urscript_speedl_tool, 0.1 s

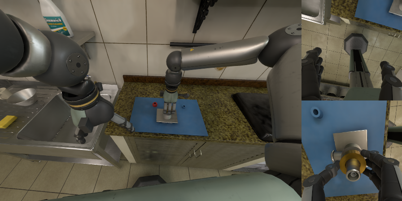R 111 495 390, 3 100 -2, -10 -1 -100, 51, tips 0 -33 144, 23 28 146, 0 36 147, -23 29 146. L -138 306 145, 0 100 0, 99 0 10, 126, tips 0 76 145, 23 -74 147, 0 -74 147, -23 -74 147. Base. Camera 609, 0 74 67, 100 0 0

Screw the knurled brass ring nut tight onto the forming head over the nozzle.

speedl(in_tool([0.005, 0.000, 0.002, -0.04, -0.01, 2.04]), a=5) # right
rq_move(183) # right
set_thumb([0.000, 0.000, 0.000]) # right
set_index([0.000, 0.000, 0.000]) # right
set_middle([0.000, 0.000, 0.000]) # right
set_ring([0.000, 0.000, 0.000]) # right
speedl(in_tool([0.000, 0.000, 0.000, 0.00, 0.00, 0.00]), a=5) # left
rq_move(0) # left
set_thumb([0.000, 0.000, 0.000]) # left
set_index([0.000, 0.000, 0.000]) # left
set_middle([0.000, 0.000, 0.000]) # left
set_ring([0.000, 0.000, 0.000]) # left
set_base([0.000, 0.000, 0.00])
